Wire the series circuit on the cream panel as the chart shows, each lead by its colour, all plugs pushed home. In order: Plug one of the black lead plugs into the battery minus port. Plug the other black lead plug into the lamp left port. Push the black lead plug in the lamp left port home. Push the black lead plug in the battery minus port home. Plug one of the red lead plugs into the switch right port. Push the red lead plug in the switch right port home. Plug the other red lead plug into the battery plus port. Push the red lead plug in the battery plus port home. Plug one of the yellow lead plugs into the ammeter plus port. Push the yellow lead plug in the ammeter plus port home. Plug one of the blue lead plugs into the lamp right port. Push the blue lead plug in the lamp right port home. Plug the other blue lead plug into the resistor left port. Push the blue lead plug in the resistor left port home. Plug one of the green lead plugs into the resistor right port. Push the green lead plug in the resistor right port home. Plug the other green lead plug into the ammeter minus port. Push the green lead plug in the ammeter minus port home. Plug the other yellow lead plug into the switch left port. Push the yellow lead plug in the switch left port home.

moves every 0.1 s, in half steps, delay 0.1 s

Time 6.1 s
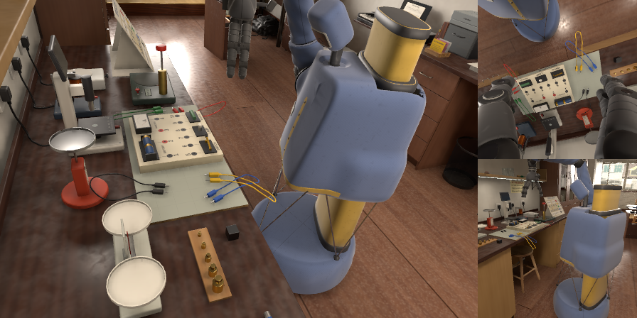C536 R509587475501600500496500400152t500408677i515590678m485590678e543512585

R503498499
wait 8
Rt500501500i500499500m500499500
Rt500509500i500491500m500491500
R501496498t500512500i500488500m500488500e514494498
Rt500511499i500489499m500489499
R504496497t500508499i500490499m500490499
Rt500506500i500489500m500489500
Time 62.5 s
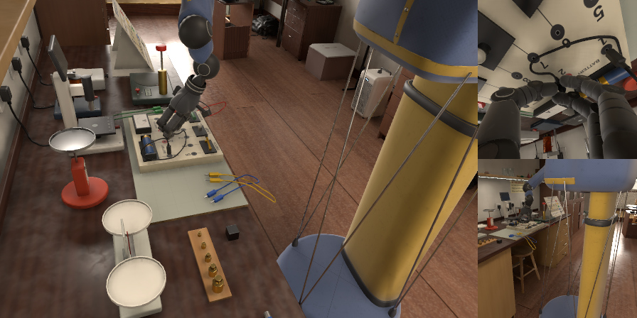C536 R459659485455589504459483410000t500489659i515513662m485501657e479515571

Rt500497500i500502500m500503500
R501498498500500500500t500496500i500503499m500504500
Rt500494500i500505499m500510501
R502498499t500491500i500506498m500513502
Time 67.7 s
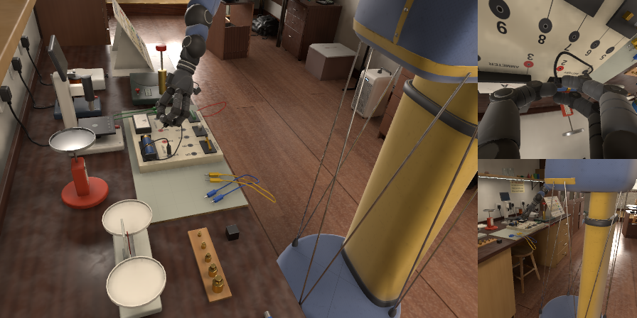C536 R456650486471580448564476427000t500488659i515515661m485503657e506511614

R572480511507528494500t500507495i500489495m500499499
R575488508515540487500e492496492
R556496501525536477500t500509494i500487494m500498499
R532498495533524468500t500511493i500486493m500497498
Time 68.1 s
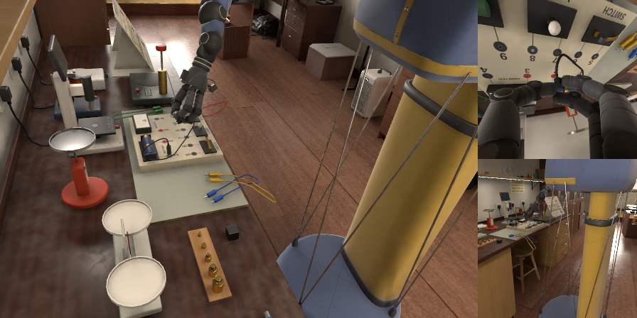C536 R470648489466585460545478414000t500488659i515515661m485503657e505510613

R515498496536516463500t500512492i500485492m500496498
R512498499539514460500t500514491i500483491m500495497
R515498500542512455500t500515489i500482490m500494496
R515498500546514448500
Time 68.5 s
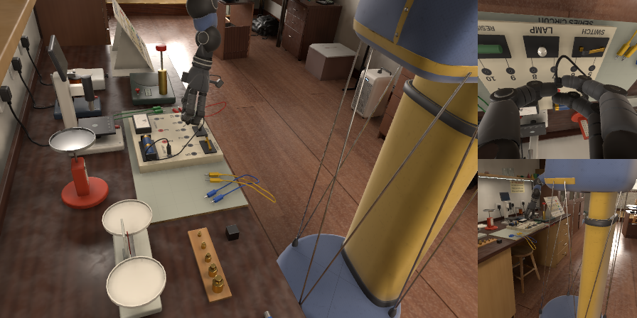C536 R474648489486598484530489405000t500488659i515515661m485501656e488504593

R510502499547514444500t500516489i500480490m500494497
R498508499545514444500
R489516497542512443500
R486522495539512446500e452540328
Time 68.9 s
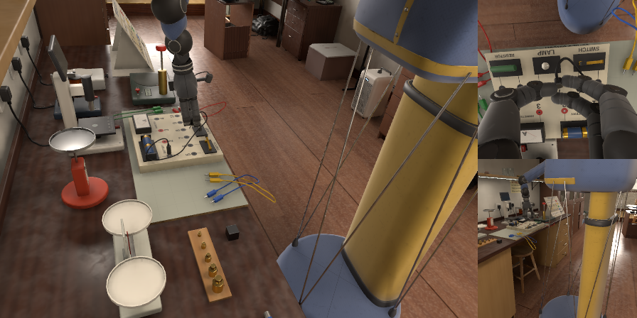C536 R476650490523596513520508402000t500489659i515515662m485500657e475506563

R484530494534510451500e468546332
R488528495525508464500e480546360
R495514495
Rt500515490
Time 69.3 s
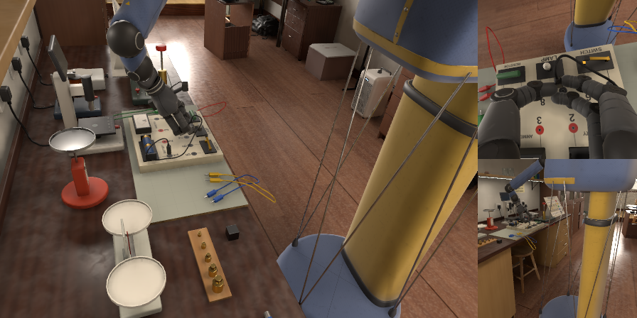C536 R474655490552581528518521404000t500489659i515515662m485500657e470513538

Rt500512492i500483491m500497498
R504498499502500499500t500509495i500486493m500499500
Rt500508495i500487493m500501500
hold
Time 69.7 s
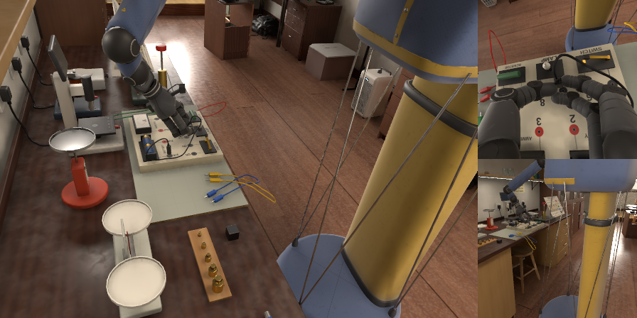C536 R474655490553580529518522404000t500488659i515514662m485501657e470513537

R498498494
R497496490e500496484
R497496488e498490478
R498498492e495490474
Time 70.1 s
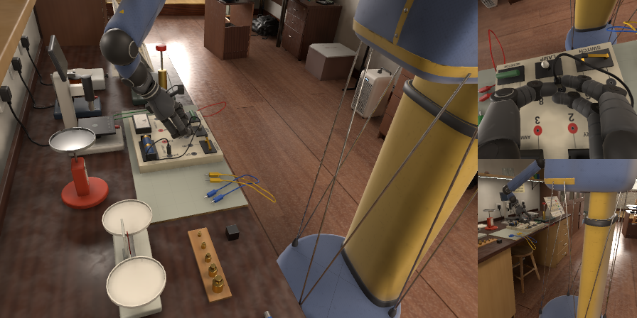C536 R473655489553580529518522404000t500488659i515515662m485502657e470512535

R501502498e497492482
R500502500
R500502500
R502504499
